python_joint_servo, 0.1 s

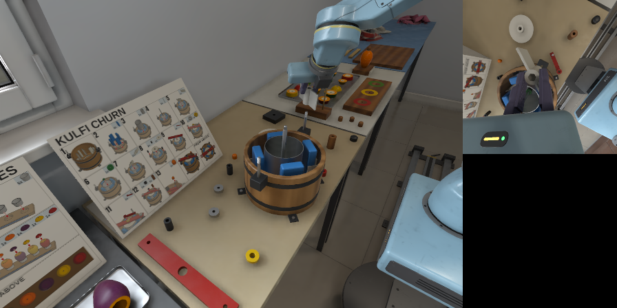R joints 11 8 29 120 -59 59 -99, 477 18 273, 31 -40 -86, -79 -61 0, 21. Torso joints 472. Base. Camera 241 643 564, 52 -59 -62, -78 -62 -6
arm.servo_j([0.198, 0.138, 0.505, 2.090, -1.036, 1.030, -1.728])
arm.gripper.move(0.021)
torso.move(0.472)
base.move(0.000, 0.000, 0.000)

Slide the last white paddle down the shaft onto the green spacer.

arm.servo_j([0.101, 0.155, 0.554, 2.040, -1.054, 1.128, -1.710])
arm.gripper.move(0.000)
